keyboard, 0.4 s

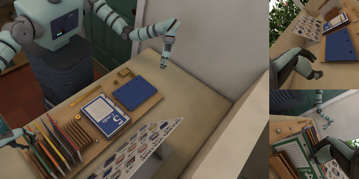R -314 696 261, 41 91 -10, 62 -19 76, 9, tips 13 29 104, 18 50 105, 4 50 105. L 223 691 738, 0 100 0, 7 0 100, 39, tips 12 -14 104, 18 -65 105, 4 -65 106. Base. Camera 858, 8 78 62, 99 -10 0

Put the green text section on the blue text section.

R> f4 x1 thumb 0 1 0 index 0 -2 0 middle -1 -1 -1
